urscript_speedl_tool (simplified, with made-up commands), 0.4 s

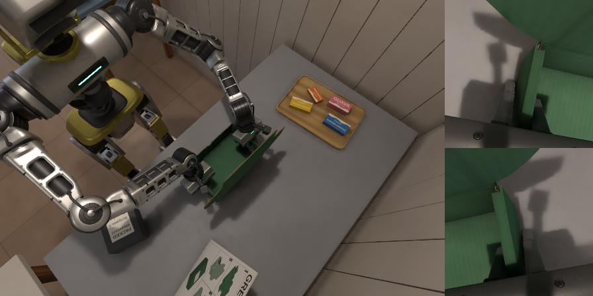R -58 904 198, 29 91 -28, -70 1 -71, 14. L 120 900 372, 29 91 -29, -70 -1 -71, 14. Base. Camera 926, 0 92 38, 100 0 0

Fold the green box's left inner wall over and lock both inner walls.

right: speedl(in_tool([-0.016, 0.002, 0.032, 0.00, 0.00, 0.00]), a=5)
right: rq_move(226)
left: speedl(in_tool([-0.001, -0.001, 0.002, 0.00, 0.00, 0.00]), a=5)
left: rq_move(226)
set_base([0.000, 0.000, 0.000])
